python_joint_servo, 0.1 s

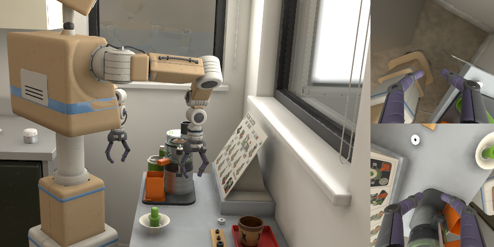R joints 88 27 -124 89 -55 -1 -4, 385 -258 915, -1 0 -100, -92 39 1, 36, tips 0 -27 146, 0 26 147. L joints 73 21 -120 73 -51 -5 -53, 383 240 833, 0 -1 -100, 95 -30 0, 35, tips 0 26 146, 0 -26 146. Torso joints 647. Base. Camera -734 -1306 1525, 69 68 -26, 71 -70 4
right.servo_j([1.541, 0.469, -2.173, 1.561, -0.958, -0.018, -0.075])
right.gripper.move(0.036)
right.move_thumb(0.000, -0.027, 0.146)
right.move_index(0.000, 0.026, 0.147)
left.servo_j([1.279, 0.365, -2.094, 1.276, -0.891, -0.092, -0.919])
left.gripper.move(0.035)
left.move_thumb(0.000, 0.026, 0.146)
left.move_index(0.000, -0.026, 0.146)
torso.move(0.647)
base.move(0.000, 0.000, 0.000)

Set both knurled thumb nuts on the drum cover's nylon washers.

right.servo_j([1.540, 0.468, -2.173, 1.555, -0.957, -0.014, -0.078])
right.gripper.move(0.037)
right.move_thumb(0.000, -0.027, 0.147)
right.move_index(0.000, 0.027, 0.147)
left.servo_j([1.279, 0.361, -2.095, 1.269, -0.893, -0.088, -0.921])
base.move(0.026, -0.004, -0.076)
